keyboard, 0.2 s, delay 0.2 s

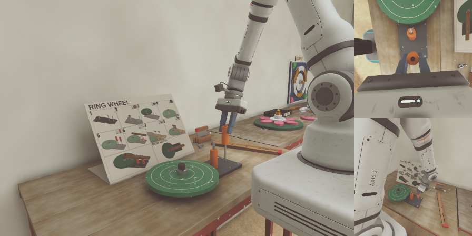R 180 228 840, -26 94 -23, -66 0 76, 25. Base. Camera 370, -1 20 98, 100 3 0

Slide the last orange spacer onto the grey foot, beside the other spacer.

> f25 x25
